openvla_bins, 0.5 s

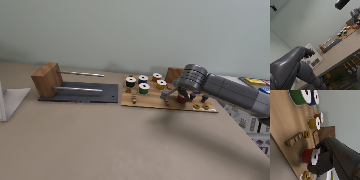R 240 25 566, 50 60 63, -24 -60 76, 33, tips 16 13 124, 15 78 125, 6 44 72, -10 40 64, -21 39 58. L -334 158 -107, -9 40 91, -9 91 -41, 96, tips 15 12 123, 21 -106 124, 4 -106 125, -13 -107 122, -28 -104 102. Base. Head -24 20. Camera 1172, 13 -80 -59

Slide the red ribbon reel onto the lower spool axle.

97 104 109 118 117 152 46 128 131 128 128 126 128 128 128 124 128 128 125 128 128 126 128 128 128 128 128 128 255 128 128 128 128 128 128 128 128 128 128 128 128 128 128 128 128 128 128 128 128
